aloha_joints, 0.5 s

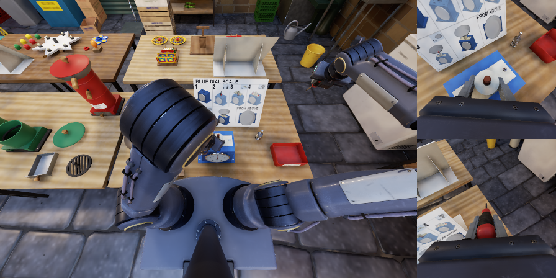R joints 77 25 81 93 -71 57 -136, 521 -466 386, 54 -31 -79, -47 -88 2, 29. L joints -73 49 -40 134 150 23 36, 365 -49 174, 48 -39 -79, -64 -77 0, 49. Torso joints 574. Base. Head 0 62. Camera 37 -2 788, 47 0 -88, 0 -100 0
[-1.278, 0.859, -0.700, 2.339, 2.625, 0.404, 0.627, 0.45, 1.347, 0.430, 1.408, 1.622, -1.240, 0.989, -2.374, 0.26, 0.574, 0.000, 0.000, 0.000, 0.000, 1.080]

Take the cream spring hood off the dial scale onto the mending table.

[-1.300, 0.834, -0.721, 2.336, 2.568, 0.376, 0.680, 0.36, 1.349, 0.430, 1.408, 1.624, -1.241, 0.987, -2.372, 0.00, 0.574, 0.000, 0.000, 0.000, 0.001, 1.078]
